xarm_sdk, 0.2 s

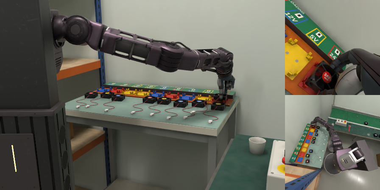R 333 -693 35, 0 0 -100, 93 -36 0, 43, tips 13 10 105, 19 66 105, 6 66 105, -9 36 47, -19 35 43. Base. Camera -962 -442 379, 97 7 -25, 6 -100 -3
arm.set_servo_cartesian([333.5, -692.8, 34.6, 179.8, 0.0, 69.1])
arm.set_gripper_position(457)
arm.move_thumb(13.1, 10.4, 104.7)
arm.move_index(19.3, 66.4, 105.3)
arm.move_middle(5.7, 66.2, 104.9)
arm.move_ring(-8.9, 35.8, 47.5)
arm.move_little(-18.6, 34.9, 43.3)
base.move(0.0, 0.0, 0.0)

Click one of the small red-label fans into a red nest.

arm.set_servo_cartesian([332.5, -691.8, 21.0, 179.9, 0.0, 69.0])
arm.set_gripper_position(303)
arm.move_thumb(17.3, 56.3, 85.5)
arm.move_index(17.4, 41.8, 99.2)
arm.move_middle(4.6, 41.5, 95.9)
arm.move_ring(-9.0, 35.9, 47.3)
arm.move_little(-18.3, 34.9, 43.5)
base.move(0.0, 0.1, 0.0)
